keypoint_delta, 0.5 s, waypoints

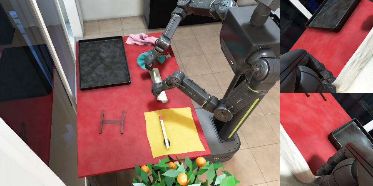R 78 1105 1005, 6 100 3, -91 7 -41, 0, tips 12 31 106, 21 40 105, 6 42 107, -9 36 47, -18 35 42. L 110 1099 802, 0 100 0, 98 0 -18, 0, tips 12 -29 105, 20 -40 105, 5 -41 106, -8 -36 47, -18 -35 43. Base. Camera 1161, 1 81 59, 100 -1 0

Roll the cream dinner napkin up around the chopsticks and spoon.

R487513498503499501503500501t502517494i498494498m499492496r500499500l500499500 L488517497500500501500500501t501485495i497507497m499507496r500500500l500500500 B500500500
